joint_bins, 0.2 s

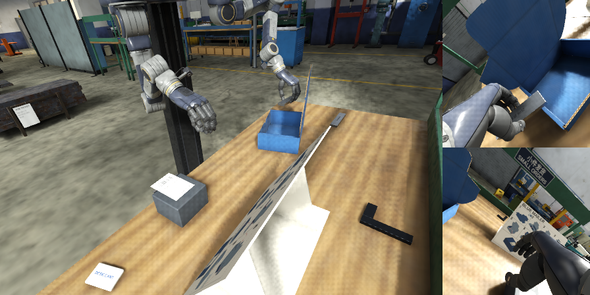R joints 7 5 5 117 21 -75 -24, 480 -203 204, 25 6 -97, 93 25 26, 45, tips 15 17 124, 21 77 125, 4 77 125, -12 77 121, -28 80 109. L joints 79 92 -139 117 9 -41 103, 378 339 116, 1 0 -100, -97 -23 -1, 26, tips 14 -26 124, 20 -67 125, 4 -67 125, -13 -66 121, -27 -62 109. Torso joints 676. Base. Camera 1028 -530 521, -70 49 -53, 61 79 -8

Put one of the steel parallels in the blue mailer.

128 127 128 128 129 129 127 120 128 128 128 128 128 128 128 128 128 128 128 128 128 128 128 103 103 150 128 151 81 123 29 128 128 128 128 128 128 128 128 128 128 128 128 128 128 128 129 128 128 128
